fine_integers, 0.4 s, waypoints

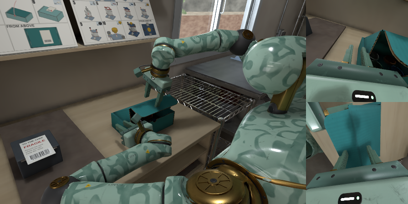R 549 9 165, 23 0 -97, 97 0 23, 57. L 569 142 82, 99 2 -17, 3 -100 3, 24. Base. Camera 37 471 521, 65 -59 -47, -65 -75 5
54883,913,16535,20989,20905,2475,5711,56865,14158,8227,23952,679,20202,2432,0,0,0

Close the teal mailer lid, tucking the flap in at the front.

55467,671,13535,18927,18709,5657,4671,56886,14137,7164,24426,481,19821,2428,-10,-15,-6
